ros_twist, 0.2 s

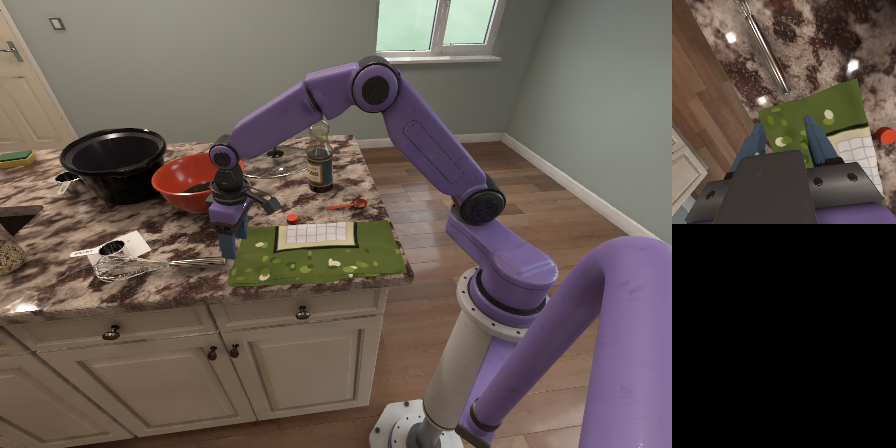R 506 224 82, 12 8 -99, 52 -85 -1, 56. Camera 33 472 524, 48 -62 -62, -79 -61 0

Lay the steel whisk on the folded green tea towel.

twist: {linear: {x: 0.204, y: 0.155, z: -0.039}, angular: {x: 0.05, y: -0.13, z: 0.77}}
gripper: {position: 0.052}
